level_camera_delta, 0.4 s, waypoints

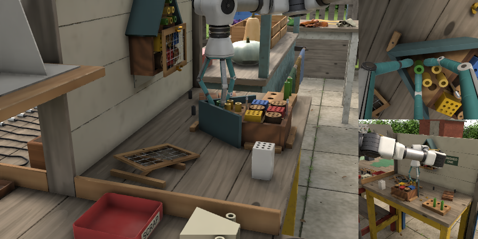R 112 373 1175, 1 100 0, 94 0 -35, 24, tips 0 -18 199, 16 10 199, -16 9 199. Base. Camera 1310, -1 34 94, 100 2 0

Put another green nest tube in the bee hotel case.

R541461537500499500501i500500500m500500500 B500500500
